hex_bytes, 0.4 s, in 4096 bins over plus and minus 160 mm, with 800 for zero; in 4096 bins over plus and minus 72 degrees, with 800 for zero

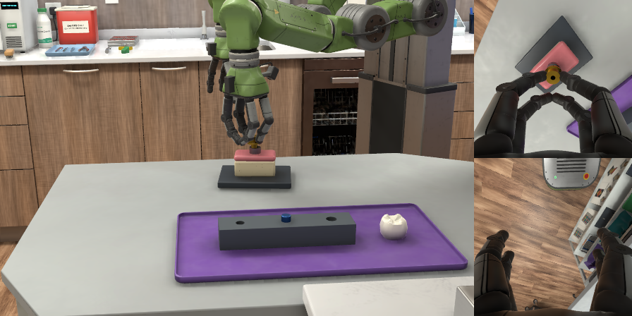R -29 341 1612, 0 100 0, 46 0 -89, 126, tips 18 -74 147, 18 74 147, -18 74 147, -18 -74 147. L 16 351 1208, 3 100 2, 66 -1 -75, 14, tips 19 15 146, 18 -15 146, -18 -6 143, -18 5 143. Base. Camera 449, 0 31 95, 100 1 0

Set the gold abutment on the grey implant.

8008008008008008000008008008008008008008008008008008008008067F1822800800800FFF80184E82A80078E83C80079283680086D836800800800
